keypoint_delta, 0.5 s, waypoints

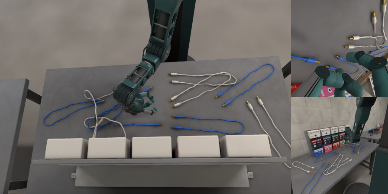R -80 945 281, 60 79 14, 77 -61 18, 34, tips 0 29 107, 20 11 152, -20 12 153. Base. Camera 1799, -11 94 32, 99 11 0

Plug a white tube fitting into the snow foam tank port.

R497522443504500479512492459t500500500i500501500m499501500 B500500500
